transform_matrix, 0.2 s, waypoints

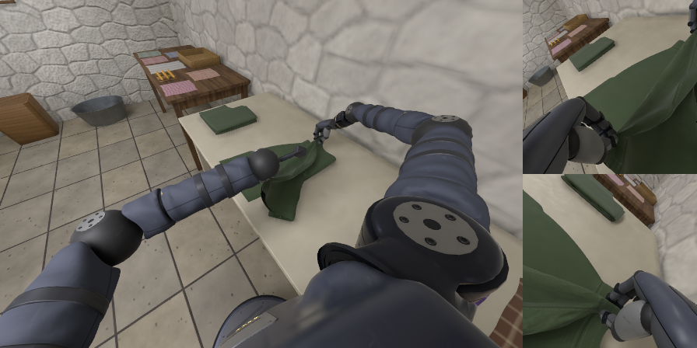R 514 -672 878, 0 0 -100, 100 -4 0, 0, tips 19 44 122, 21 60 126, 4 56 125, -13 51 122, -28 53 110. L 427 -283 938, -4 -17 -98, -97 25 0, 0, tips 16 -48 121, 17 -59 126, 4 -52 124, -13 -49 122, -27 -51 109. Base. Head -35 48. Camera 114 -46 1403, 55 -38 -74, -57 -82 0
right matrix: 0.041 0.999 0.000 0.514 0.999 -0.041 0.004 -0.672 0.004 -0.001 -1.000 0.878; gripper: 0.000; thumb: 0.019 0.044 0.122; index: 0.021 0.060 0.126; middle: 0.004 0.056 0.125; ring: -0.013 0.051 0.122; little: -0.028 0.053 0.110
left matrix: -0.250 -0.967 -0.042 0.427 -0.952 0.253 -0.171 -0.283 0.176 -0.003 -0.984 0.938; gripper: 0.000; thumb: 0.016 -0.048 0.121; index: 0.017 -0.059 0.126; middle: 0.004 -0.052 0.124; ring: -0.013 -0.049 0.122; little: -0.027 -0.051 0.109
base: 0.000 0.000 0.000
head: -0.611 0.838

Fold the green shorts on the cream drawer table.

right matrix: 0.041 0.999 -0.001 0.509 0.999 -0.041 0.005 -0.671 0.004 -0.002 -1.000 0.878; thumb: 0.020 0.070 0.108; index: 0.020 0.038 0.117; middle: 0.005 0.046 0.120
left matrix: -0.250 -0.967 -0.043 0.428 -0.952 0.253 -0.171 -0.282 0.176 -0.002 -0.984 0.937; thumb: 0.019 -0.072 0.108; index: 0.020 -0.036 0.117; middle: 0.005 -0.045 0.121
base: 0.004 0.000 0.000
head: -0.610 0.838
